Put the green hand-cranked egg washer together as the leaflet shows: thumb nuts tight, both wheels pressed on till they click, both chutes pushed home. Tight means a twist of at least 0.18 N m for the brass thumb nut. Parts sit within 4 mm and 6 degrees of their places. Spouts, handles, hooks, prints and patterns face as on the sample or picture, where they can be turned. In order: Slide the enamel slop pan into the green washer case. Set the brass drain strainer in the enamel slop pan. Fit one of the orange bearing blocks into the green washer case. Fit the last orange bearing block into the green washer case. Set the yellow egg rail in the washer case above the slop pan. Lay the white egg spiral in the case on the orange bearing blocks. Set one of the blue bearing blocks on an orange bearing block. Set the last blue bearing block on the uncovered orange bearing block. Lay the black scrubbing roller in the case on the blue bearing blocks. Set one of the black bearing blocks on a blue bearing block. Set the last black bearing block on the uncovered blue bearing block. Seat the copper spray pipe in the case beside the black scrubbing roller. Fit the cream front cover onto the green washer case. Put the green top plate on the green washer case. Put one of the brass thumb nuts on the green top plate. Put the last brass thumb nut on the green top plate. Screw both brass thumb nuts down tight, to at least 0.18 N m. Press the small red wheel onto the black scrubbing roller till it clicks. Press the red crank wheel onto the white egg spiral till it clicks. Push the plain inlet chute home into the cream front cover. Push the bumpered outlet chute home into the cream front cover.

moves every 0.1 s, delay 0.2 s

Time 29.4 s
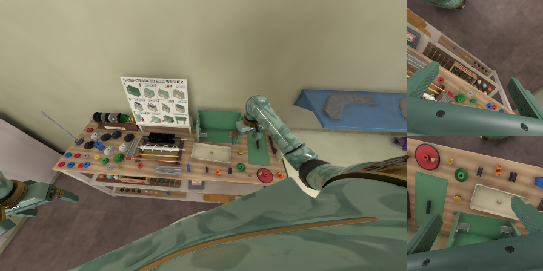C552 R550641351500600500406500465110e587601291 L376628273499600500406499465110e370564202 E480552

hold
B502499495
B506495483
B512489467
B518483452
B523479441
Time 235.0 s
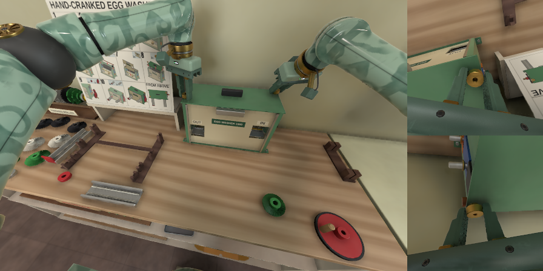C544 R566561371496581558400501492025e605537279 L484561361500600500429500570025e431519314 E511545

R502499499501555500500 L501499499500555499500
R501499498500553500500 L501499499500553499500
R500498497500535500500 L501499499500535499500
R499498498 L501499499500515499500
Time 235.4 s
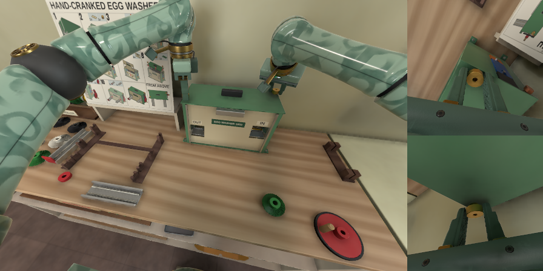C544 R568562371539581545424500565026e588528288 L484562361500600500500500600025e432526315 E511545

L501499499
hold
R499498499501500500500
R499498499501505500500 L500499499500505500500
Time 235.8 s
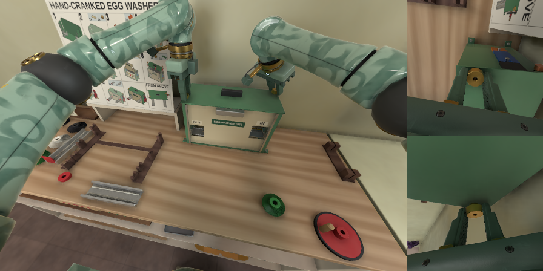C544 R568561371551580531448501585024e575526291 L484562361500600500531500595025e432528316 E511545

R498498499500510501500 L500499499500511500500
R498499499500513500500 L500499499501514500500
R499499499500513500500 L500499500501513500500
R499499499500510500500 L500499500500508500500
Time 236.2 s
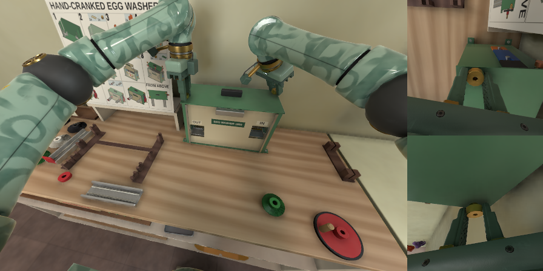C544 R567561371553581527454500589024e572526292 L484562361500600499539500592024e432529316 E511545

L500499500500504500490
hold
hold
hold
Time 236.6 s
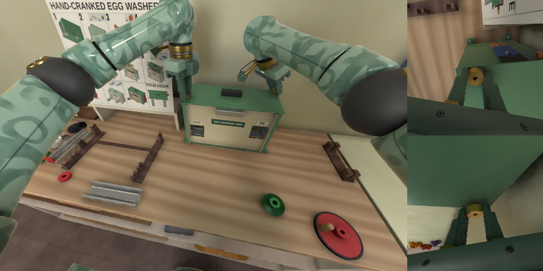C544 R568561371556580520466501594024e564526293 L484562361500600500550500587024e432530316 E511545

R498499500
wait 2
R498499500501502500510
R498499500501500500508
R499499501500488500500
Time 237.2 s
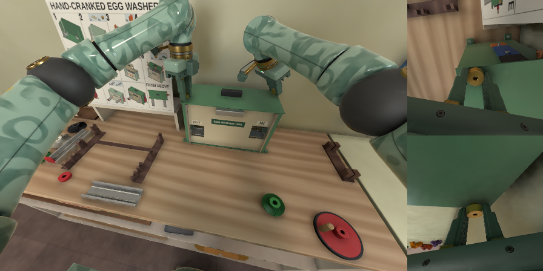C544 R568561371556580520466501594024e564526293 L484562361500600500551500586023e432530316 E511545

R501500500500475500500
R501500499500467501500
R499500500500461501500
R499500501500456500500
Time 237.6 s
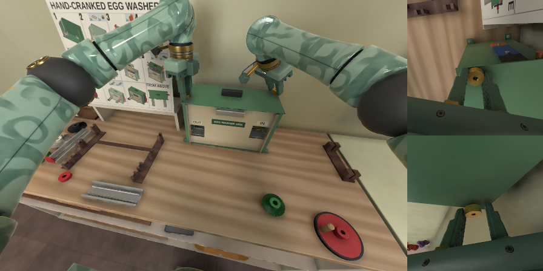C544 R567561371552580529450500587032e574526292 L484562361500600500551500586023e432530316 E511545

R499500500500455500500
R499500500500455500500
R499500500500455500500
R499499500500461500482
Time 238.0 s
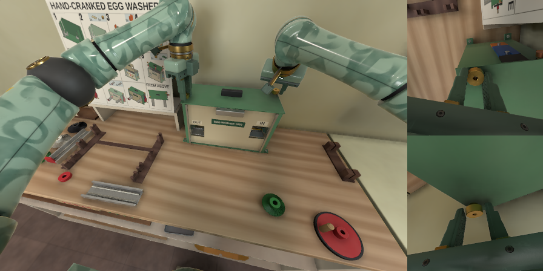C544 R567561371525581554409500543032e595531285 L484562361500600500551500586023e432530316 E511545

R499499499500477501500e512506492
R500500500500499500500
R501500500500525500500
R501500499499544500500
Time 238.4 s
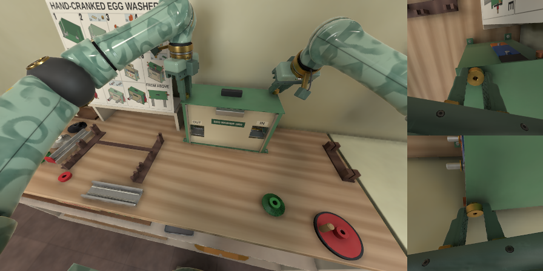C544 R566561371495581559400500491025e605537279 L484562361500600500551500586023e432530316 E511545

R501500499500551500500
R501500499500551500500
R501500499500550500500
R500499499501543500500
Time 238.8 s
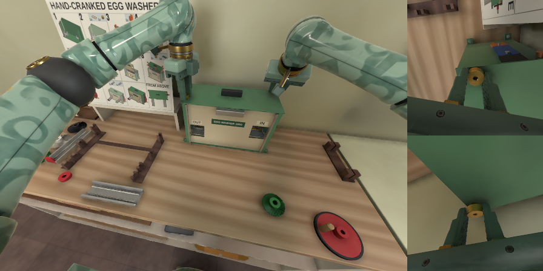C544 R567561371525581553409501542024e596531285 L484562361500600500551500586023e432530316 E511545

R499498499501525500500
R499498499
hold
hold
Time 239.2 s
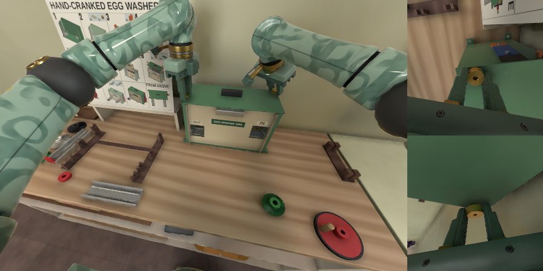C544 R567561371550580531447501585025e576526291 L484562361500600500551500586023e433529316 E511545

hold
R499498500501506500500
R499498499501512500500
R499499499500514500500
R499499500500513500500
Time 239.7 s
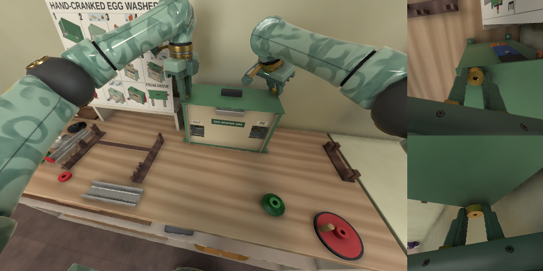C544 R567561371551581530450500587025e574526292 L484562361500600500551500586023e432530316 E511545

R499499500500508500500
hold
hold
R499499500501500500511 L500499500500500500513
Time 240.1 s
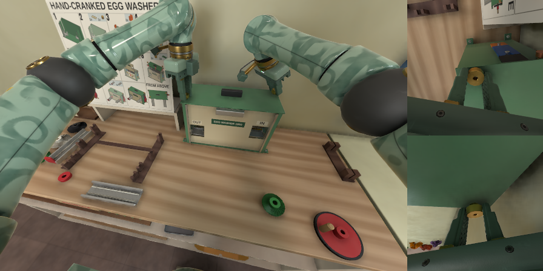C544 R567561370556581520466500594024e564526293 L484562361500600500551500586023e432530316 E511545

hold
R500499500
hold
R500498499 L500498499
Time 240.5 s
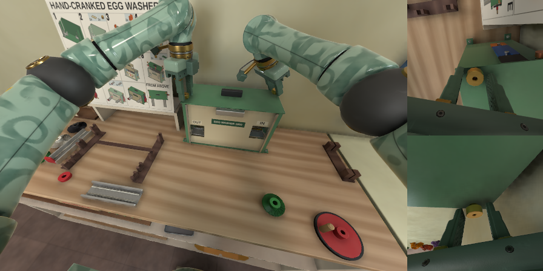C544 R567561370556580520466500594035e564526293 L484562361500600500551500586036e433529316 E511545

R498493499 L500493499
R497487497 L499486498
R497482491500500501500 L494480494501500500500
R499480485500499503500 L487479488502500500500
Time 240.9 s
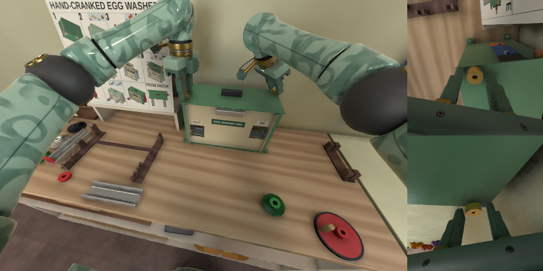C544 R567559370556580520466500594035e564526293 L484560361500600500551500586036e433529316 E511545

R505486474500498505500e544485490 L478487478504499499500
R512495463500498508500 L469497470505499499500
R517504455500498510500 L464506465505500499500
R518509452500498511500 L463512463505500499500e447515482
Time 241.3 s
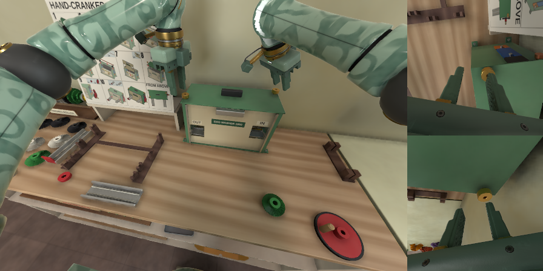C544 R568553362551583522464497593035e573521290 L477554355501600504550496586036e425524314 E511545

R517514452499498510500 L463517463505500499500
R517517453499498510500 L463519464505500499500
R517519454499498511500 L463521464505500499500
R516520454499498511500 L464521465505500499500
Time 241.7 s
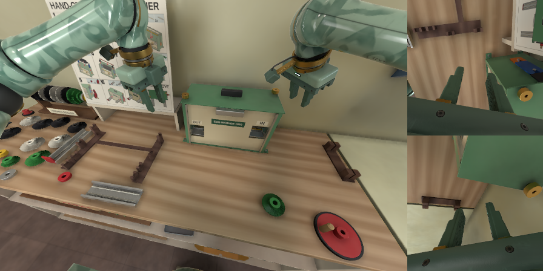C544 R575558343538589524462491592035e600519279 L462559340503599513550487586036e402530306 E511545

R516520454499498511500 L466520467504500500500
R516520455499497511500e536522459 L469519469504500500500
R515519458499497510500e531523459 L474516474503500500500
R513517462499498508500 L479512479502500500500
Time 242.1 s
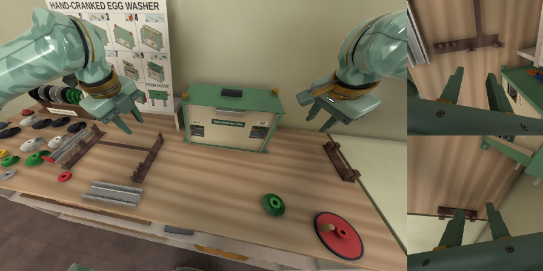C544 R582566324523594525460485590035e620525263 L447568326504598521550480584036e383537292 E511545

R511514469499499507500 L485509485502500500500
R509511475499499506500 L490506491
R507508482499499504500 L495503495
R505505488500499503500
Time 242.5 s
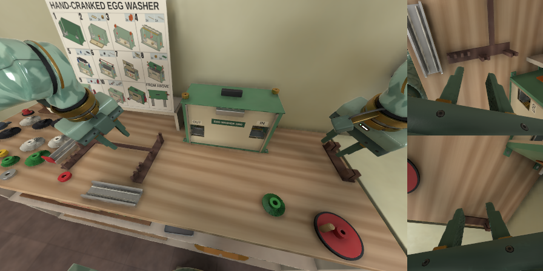C544 R587572310511596526459481589035e631533247 L439573318504597526550476583036e373539279 E511545

R502503494
hold
hold
hold
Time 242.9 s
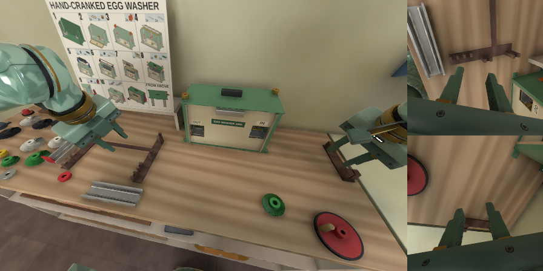C544 R589574305507596526459479589035e633535239 L438573317504597525550476583036e372539277 E511545

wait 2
B500502500
B500506500
B500510500
B500515500
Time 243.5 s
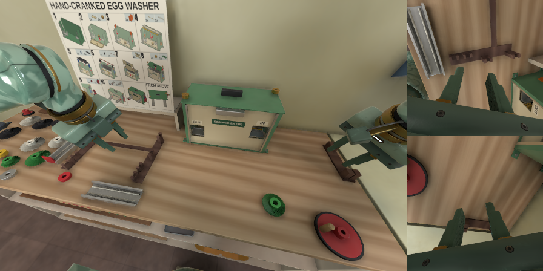C544 R589574305507596526459479589035e633535239 L438573317504597525550476583036e372539277 E511545

B500519500
B500523499
B500527499
B500531500
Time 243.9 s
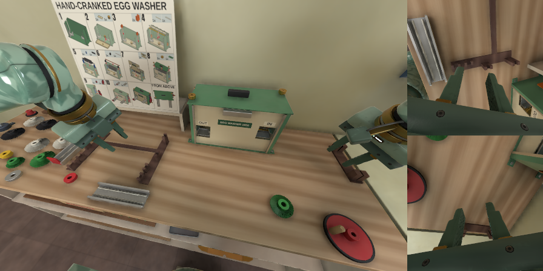C544 R589574305507596526459479589035e635535239 L438573317504597525550476583036e373539277 E511545

B500535500
B500539500
B500542499
B500545499
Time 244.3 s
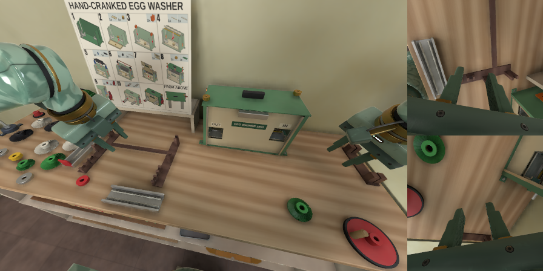C544 R589574305507596526459479589035e635535239 L438573317504597525550476583036e374539277 E511545

B500549499
B500552500
B499554500
B499556500
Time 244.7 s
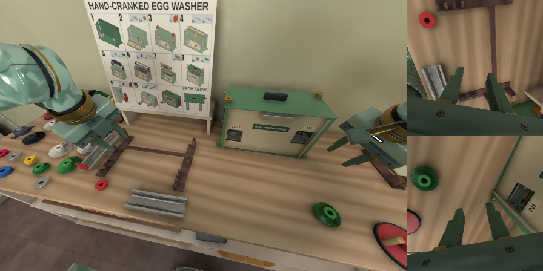C544 R589574305507596526459479589035e636535239 L438573317504597525550476583036e374539277 E511545

B500559499
B500561499
B500563499
B500565499
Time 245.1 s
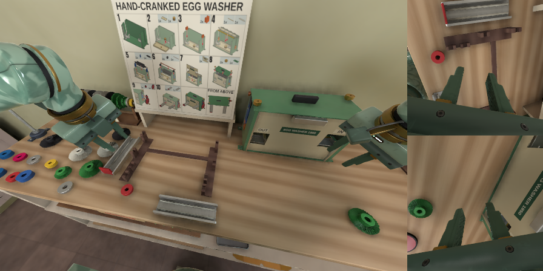C544 R589574305507596526459479589035e636535239 L438573317504597525550476583036e375539277 E511545

B500567499
B500567500
B500567500
B500568499
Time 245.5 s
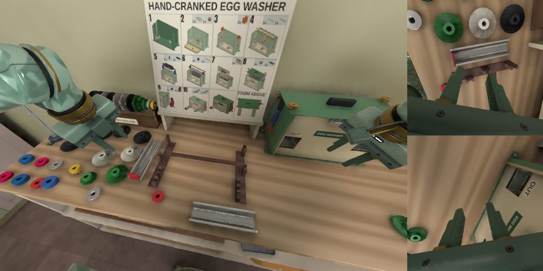C544 R589574305507596526459479589035e637535239 L438573317504597525550476583036e375539276 E511545

B500569499
B500568499
B500567499
B499567499
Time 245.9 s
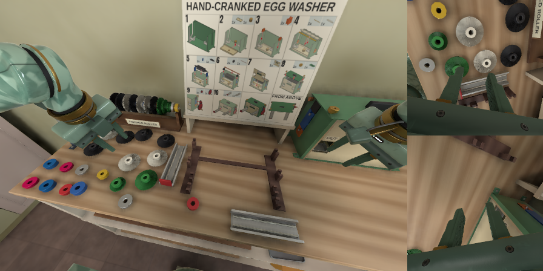C544 R589574305507596526459479589035e637535238 L438573317504597525550476583036e376539276 E511545

B499566500
B500566500
B500564499
B500562499
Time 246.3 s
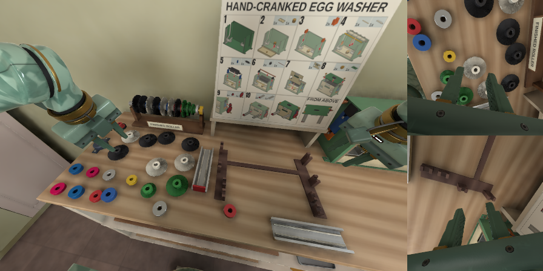C544 R589574305507596526459479589035e637535239 L438573317504597525550476583036e375539277 E511545

B500560499
B500558499
B500555499
B500553500
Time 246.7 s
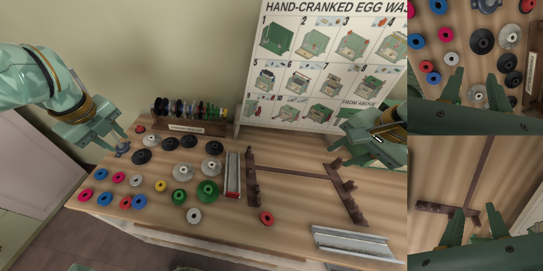C544 R589574305507596526459479589035e636535239 L438573317504597525550476583036e375539277 E511545

B500550500
B500547500
B500543499
B500540499
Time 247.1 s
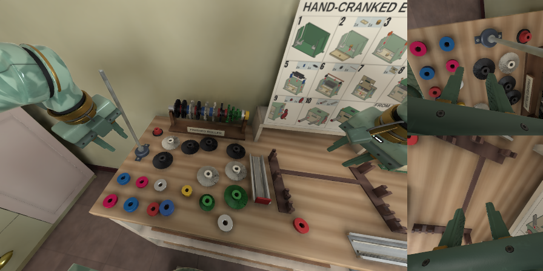C544 R589574305507596526459479589035e636535239 L438573317504597525550476583036e374539277 E511545

B500537500
B500533500
B500529500
B499525500
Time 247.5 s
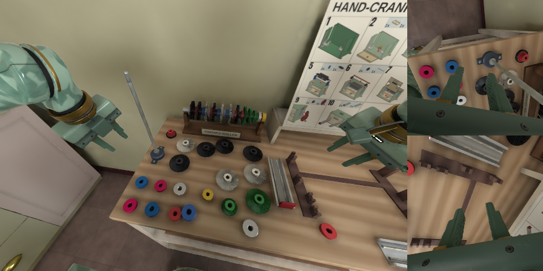C544 R589574305507596526459479589035e635535239 L438573317504597525550476583036e374539277 E511545

B499521500
B500516499
B501512499
B500508500
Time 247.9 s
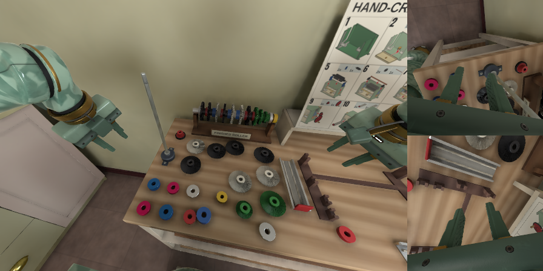C544 R589574305507596526459479589035e635535239 L438573317504597525550476583036e373539277 E511545

hold
hold
hold
hold
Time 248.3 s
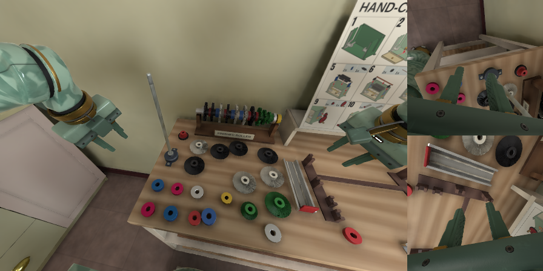C544 R589574305507596526459479589035e634535239 L438573317504597525550476583036e372539277 E511545

hold
hold
hold
R494500502501498500517
R486501505501495499500
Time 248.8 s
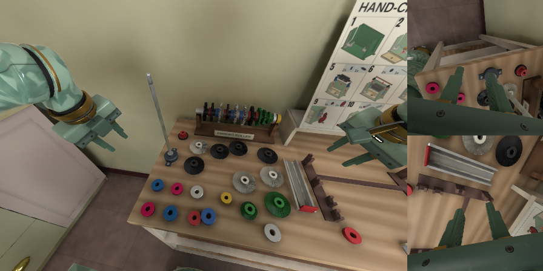C544 R589574305507596526459479589035e634535239 L438573317504597525550476583036e372539277 E511545

R477502508502492498500
R471504511502490498500
R463505514503487498500
R457505516504484497500
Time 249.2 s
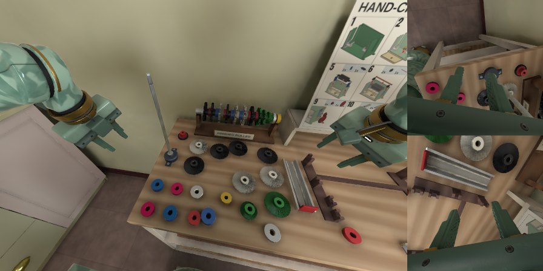C544 R583575307507596528453479586052e632535244 L438573317504597525550476583036e372539277 E511545

R452505517504482497500
R450505518504482497500
R450506519505482497500
R450506519505482497500
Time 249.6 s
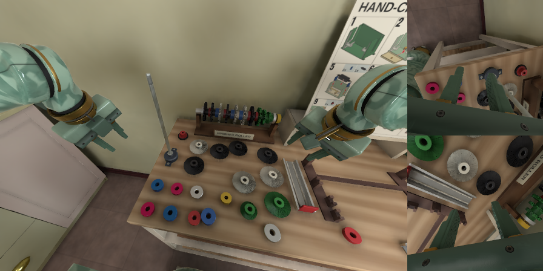C544 R566577314504594533434477572052e625536258 L438573317504597525550476583036e372539277 E511545

R449506519505482497500
R449506519504482497500e465514532
R449506518504481497500
R450505518505481497500
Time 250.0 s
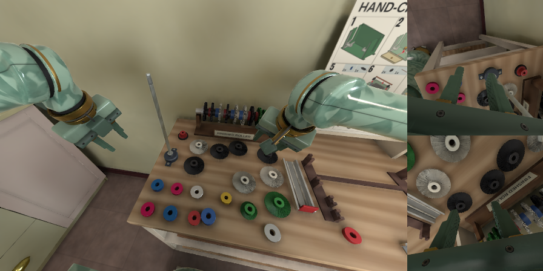C544 R544580322499592539417477551052e612538274 L438573317504597525550476583036e372539277 E511545

R450505519505482498500
R450506520505482498500
R452507522506482497500
R454509524506482496500
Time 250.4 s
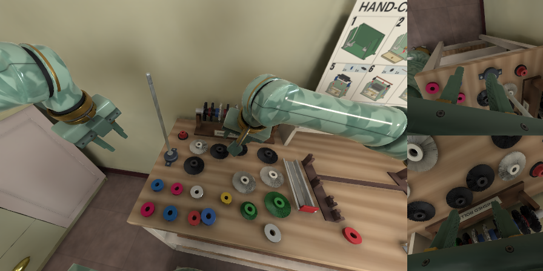C544 R522583330492590543405479525052e596544285 L438573317504597525550476583036e372539277 E511545

R456510527506482496500
R458511529506483496500
R460512531507483496500
R462512534508483495500
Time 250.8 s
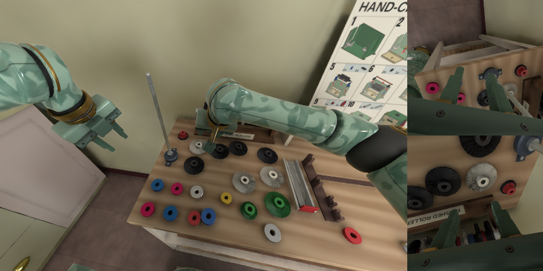C544 R502587340485587547401484497052e578550291 L438573317504597525550476583036e372539277 E511545

R466513534508484495500
R469513532507486496500
R475511527506488497500
R481508522506490497500
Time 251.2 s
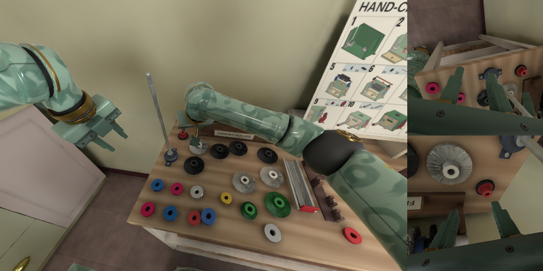C544 R485592354479584550404493472052e561554293 L438573317504597525550476583036e372539277 E511545

R487505516505493498500
R492503511503496499500
R497501506
R500500502
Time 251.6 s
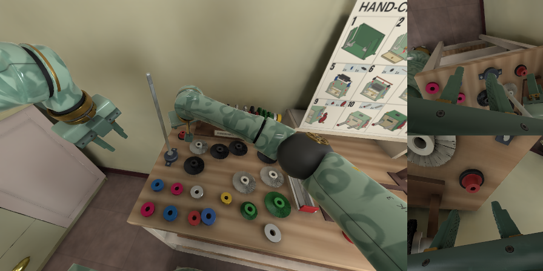C544 R476596363475581553409500458052e549556292 L438573317504597525550476583036e372539277 E511545

hold
hold
R501506500
R500514499
R500520499
